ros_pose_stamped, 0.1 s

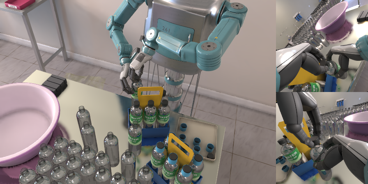R 364 -67 151, 11 81 -57, 99 -14 -1, 51, tips 15 14 124, 21 80 125, 4 80 125. L 363 -67 221, 0 0 -100, -98 22 0, 20, tips 15 -29 124, 21 -64 125, 4 -64 125. Base. Camera 1123 385 1003, -61 -36 -71, -52 85 2
right_pose: {position: {x: 0.3640, y: -0.0670, z: 0.1512}, orientation: {x: -0.671, y: -0.580, z: -0.346, w: 0.306}}
right_gripper: {position: 0.0512}
right_thumb: {thumb_x: 0.0153, thumb_y: 0.0137, thumb_z: 0.1243}
right_index: {index_x: 0.0209, index_y: 0.0796, index_z: 0.1253}
right_middle: {middle_x: 0.0036, middle_y: 0.0800, middle_z: 0.1254}
left_pose: {position: {x: 0.3633, y: -0.0673, z: 0.2214}, orientation: {x: 0.626, y: -0.779, z: 0.001, w: 0.000}}
left_gripper: {position: 0.0199}
left_thumb: {thumb_x: 0.0145, thumb_y: -0.0288, thumb_z: 0.1238}
left_index: {index_x: 0.0214, index_y: -0.0636, index_z: 0.1247}
left_middle: {middle_x: 0.0037, middle_y: -0.0638, middle_z: 0.1247}
base: {forward: 0.0000, left: 0.0000, turn_left: 0.000}

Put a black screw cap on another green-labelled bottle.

right_pose: {position: {x: 0.3641, y: -0.0668, z: 0.1516}, orientation: {x: -0.671, y: -0.580, z: -0.345, w: 0.306}}
right_gripper: {position: 0.0365}
right_thumb: {thumb_x: 0.0190, thumb_y: 0.0432, thumb_z: 0.1183}
right_index: {index_x: 0.0201, index_y: 0.0607, index_z: 0.1223}
right_middle: {middle_x: 0.0037, middle_y: 0.0694, middle_z: 0.1226}
left_pose: {position: {x: 0.3627, y: -0.0658, z: 0.2205}, orientation: {x: 0.451, y: -0.893, z: 0.001, w: 0.000}}
left_gripper: {position: 0.0047}
left_thumb: {thumb_x: 0.0165, thumb_y: -0.0540, thumb_z: 0.1145}
left_index: {index_x: 0.0206, index_y: -0.0474, index_z: 0.1188}
left_middle: {middle_x: 0.0045, middle_y: -0.0553, middle_z: 0.1217}
base: {forward: 0.0000, left: 0.0001, turn_left: 0.000}
